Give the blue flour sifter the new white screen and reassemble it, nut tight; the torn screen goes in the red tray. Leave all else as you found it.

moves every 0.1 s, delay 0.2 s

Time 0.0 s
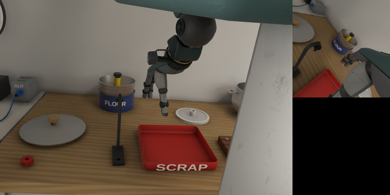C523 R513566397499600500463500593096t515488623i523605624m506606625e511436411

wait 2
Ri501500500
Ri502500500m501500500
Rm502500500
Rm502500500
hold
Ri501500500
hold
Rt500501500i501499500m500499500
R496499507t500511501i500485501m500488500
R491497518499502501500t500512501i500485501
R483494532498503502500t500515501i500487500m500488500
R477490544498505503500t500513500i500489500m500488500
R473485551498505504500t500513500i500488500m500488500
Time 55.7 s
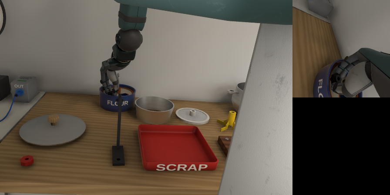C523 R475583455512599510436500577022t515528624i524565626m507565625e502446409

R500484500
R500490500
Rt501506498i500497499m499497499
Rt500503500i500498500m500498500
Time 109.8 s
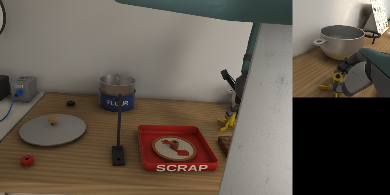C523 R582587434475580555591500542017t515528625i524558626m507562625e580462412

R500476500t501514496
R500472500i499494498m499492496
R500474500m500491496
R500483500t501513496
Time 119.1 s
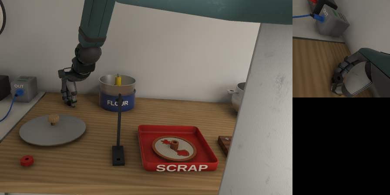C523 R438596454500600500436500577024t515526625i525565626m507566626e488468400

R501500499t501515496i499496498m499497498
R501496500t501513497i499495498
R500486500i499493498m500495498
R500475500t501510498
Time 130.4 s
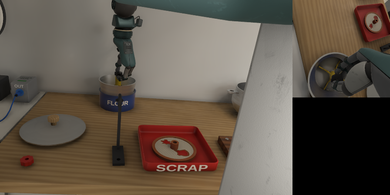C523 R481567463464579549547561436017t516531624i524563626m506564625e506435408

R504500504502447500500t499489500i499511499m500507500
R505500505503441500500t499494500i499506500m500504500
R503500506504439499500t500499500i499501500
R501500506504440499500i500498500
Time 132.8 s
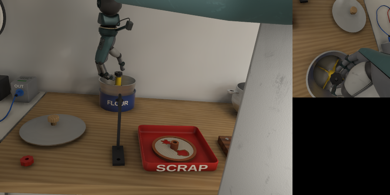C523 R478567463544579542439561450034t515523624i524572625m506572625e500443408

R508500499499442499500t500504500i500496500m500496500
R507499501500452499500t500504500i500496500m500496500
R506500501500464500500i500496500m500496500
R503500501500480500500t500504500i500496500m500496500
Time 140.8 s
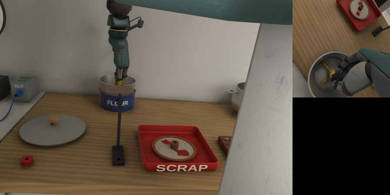C523 R480567463481580557526561425017t516532623i524564625m507564625e504437408

R494500498500550500500
R493500500500558501500
R493500501501560501500
R494500503501561502500
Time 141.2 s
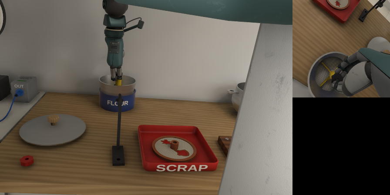C523 R480568462508579560489561421016t514532623i524563625m506563625e502438407

R495500504501561503500
R496500505501561504500t503508498i499495499m499494497
R498500506501560504500
R499499507501560505500
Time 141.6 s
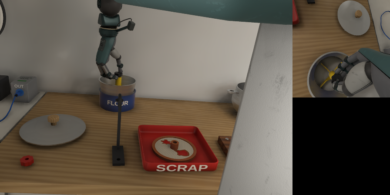C523 R479568463549580535432560458016t514532623i524562625m507563626e501443408

R501499507501560505500
R503500507501561506500
R504500506501560506500t505508498i499494498
R506500505500561506500
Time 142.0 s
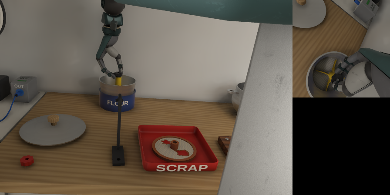C523 R478567464555583490421556525016t514532623i524563626m506564625e503446410

R507500504499560506500
R508501503499560506500
R508501501498560506500t503503500i499494498m500495498
R509501500497561506500
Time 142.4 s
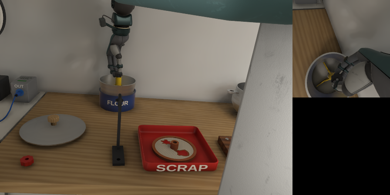C523 R479567465523586454463551577016t515533623i524564626m506564625e508445412

R508501498497560505500
R508501497496560505500t502503499i499496498m501497498
R507501495495560504500
R505501494495560503500
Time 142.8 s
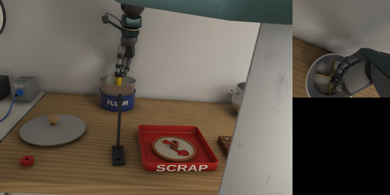C523 R481567465473584452529554579017t516531624i524563625m506563625e511441412

R504501493495560502500
R503500492495561502500t502505499m499496499
R501500492496561501500
R498500492496560501500t502507499i499496500
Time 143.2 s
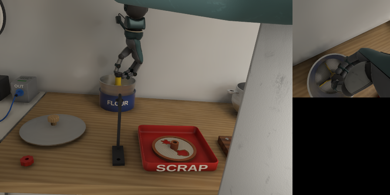C523 R482568465441579485574560529017t516531624i523563625m507563624e512438412

R496500493497560500500t502507498i499495499m500495498
R494500495498552500500t501508498m500494498
R493501497498540500500t501507499m500494498
R494501499499525500500t501503499i500498499m500497499
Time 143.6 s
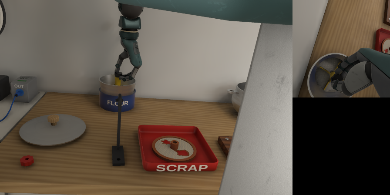C523 R482568463448579532568562460015t516533624i523563625m506563625e508436410

R496501501499512500500t500499500i500501500m499500500
Rt500497500i500502500m500502500
Rt500494500i500504500m500504499
Rt500489501i500508500m500508500
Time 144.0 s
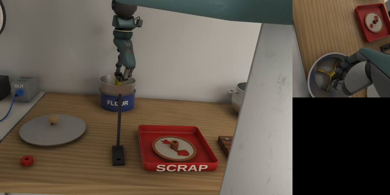C523 R481568463464579549547561436016t516533623i524564625m506564625e506436408

Rt499487501i500509500m500509500
Rt499491500i500505500m500505500
Rt499497500
R501500499500492500500
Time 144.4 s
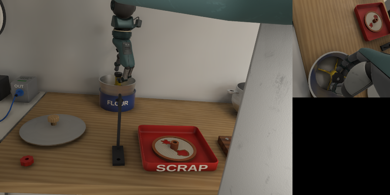C523 R480568463464580549547561436033t516524624i524572625m506572625e505436409

R502499499501480500500
R503499501501464500500
R503500504502451500500
R503501506503444500500
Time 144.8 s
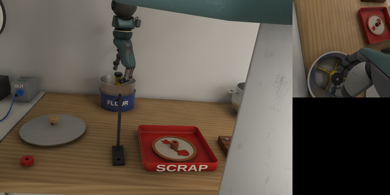C523 R480568463459579544554561442038t515520624i524573625m506573625e506436409

R501500506503441500500
R500499506504441499500
R499499506504441499500
R498500505505441498500
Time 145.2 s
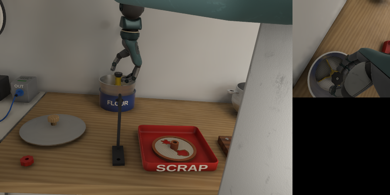C523 R481568463439579507579561496038t515521624i524573625m506573625e510436411

R497500505505441497500
R495499503506441497500
R494499502508441497500
R494499500512441497500
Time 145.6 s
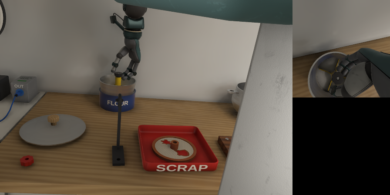C523 R480568464454581465556558559038t515521624i524573625m506573625e511439412

R495499499515443496500
R495498497519445496500
R495499495523446495500t500502500i500498500m501499500
R496500492527448493500t500504500i500499500
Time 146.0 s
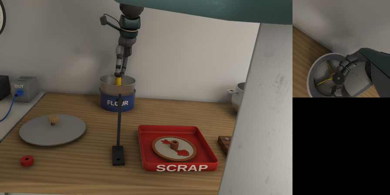C523 R480568464494590456494544590038t515521624i524573625m506573625e510439411

R498500491531450492500t500501500
R499502491536454491500t500505500i500498500m500498500
R500503491540459490500t500500501i500499500m500500501
R500504492537467491500t500504500i500496500m500496500
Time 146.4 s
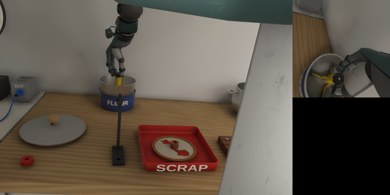C523 R479568463524597499434517573034t515523624i524572625m507573625e507433408

R500503494531477492500t500504500i500496500m500496500
R501502497520487495500t500505500i500496500m500495500
Rt500502500i500496500m500495500
Rt500499500i500496500m499500500
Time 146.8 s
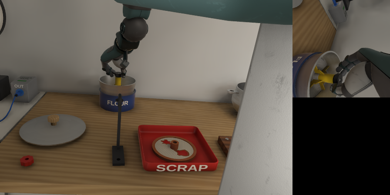C523 R479568462524579556408501539028t515526624i524569625m507569625e503438408

Ri500496500
R500499502496503502500t500507498i500499499m500496498
R500498503489508504500t501515496i499496499m500492498
R500497505480516509500m500493498
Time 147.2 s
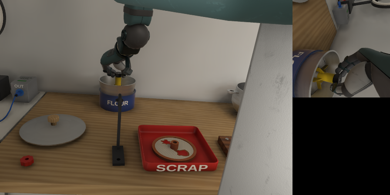C523 R479568462523574563406500534026t515526625i524565626m506569626e503440408

R500497506474525514500t501515496i499494498m500493498
R501497506474531517500t501516496i499493498m500492498
R502498506476534519500t501518495i499492497m500491497
R503498505480536521500
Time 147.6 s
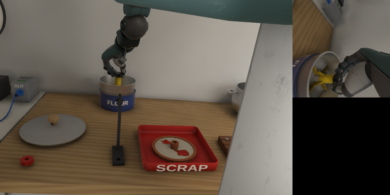C523 R479568463523589539415499553023t516528624i524565625m506567625e505435408

R504498504483538522500
R505499503486537523500t503520494i498492498m499490497
R506500502490537525500
R507501501493537527500m499489496
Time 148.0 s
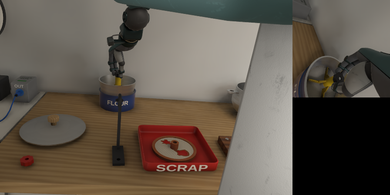C523 R479568463504600503452499587022t514529624i524564625m507567625e508433409

R508502499496535529500t505519494
R508503498500533532500
R509504496504530534500
R508504496505524531500
